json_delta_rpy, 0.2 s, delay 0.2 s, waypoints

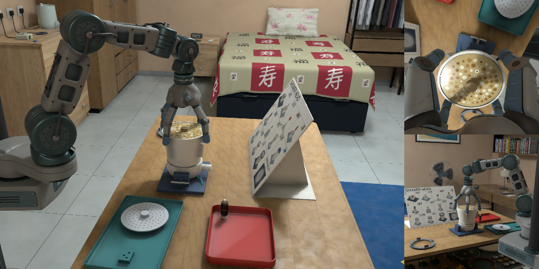R 546 97 172, 0 0 -100, -78 63 0, 153, tips 0 -86 158, 86 0 158, 0 86 158, -86 0 158. Base. Camera 554 -1037 675, 4 91 -41, 100 -4 1

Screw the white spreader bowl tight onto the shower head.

{"arm": {"position": {"x": -0.7, "y": 0.4, "z": 0.1}, "rotation": {"roll": -0.1, "pitch": 0.0, "yaw": -0.4}, "grip": 0.86, "thumb": {"thumb_x": 0.0, "thumb_y": 12.0, "thumb_z": 0.0}, "index": {"index_x": -10.0, "index_y": 0.0, "index_z": 0.0}, "middle": {"middle_x": 0.0, "middle_y": -11.0, "middle_z": 0.0}, "ring": {"ring_x": 11.0, "ring_y": 0.0, "ring_z": 0.0}}, "base": {"forward": 0.2, "left": 0.0, "turn_left": 0.0}}
